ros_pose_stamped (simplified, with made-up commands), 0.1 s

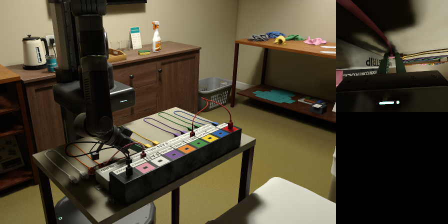R 443 -54 17, 14 77 -62, -98 18 0, 15. Base. Camera 1253 -632 566, -70 61 -38, 66 75 0
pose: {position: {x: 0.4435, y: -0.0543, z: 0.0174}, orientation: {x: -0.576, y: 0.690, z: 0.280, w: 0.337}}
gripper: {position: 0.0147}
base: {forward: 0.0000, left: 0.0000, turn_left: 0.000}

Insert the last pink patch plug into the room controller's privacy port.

pose: {position: {x: 0.4441, y: -0.0544, z: 0.0286}, orientation: {x: -0.576, y: 0.690, z: 0.280, w: 0.337}}
gripper: {position: 0.0000}
